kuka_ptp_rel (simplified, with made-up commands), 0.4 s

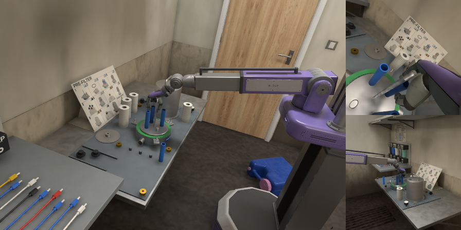R joints -1 78 207 -7 -41 12, 838 17 866, 1 0 -100, 99 -12 1, 36, tips 15 22 122, 24 73 123, 7 73 123, -9 31 77, -18 32 69. Torso joints 706. Base. Camera 532 1252 1555, 13 -86 -49, -96 -22 14

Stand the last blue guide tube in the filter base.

PTP_REL {A1 -0.07, A2 1.25, A3 -3.1, A4 0.12, A5 -1.25, A6 -0.14}
GRIP(37.9)
SET_thumb({thumb_x -0.1, thumb_y -0.9, thumb_z 0.0})
SET_index({index_x 0.0, index_y 1.1, index_z 0.0})
SET_ring({ring_x 0.3, ring_y 0.2, ring_z 1.3})
SET_little({little_x 0.0, little_y 0.7, little_z 1.1})
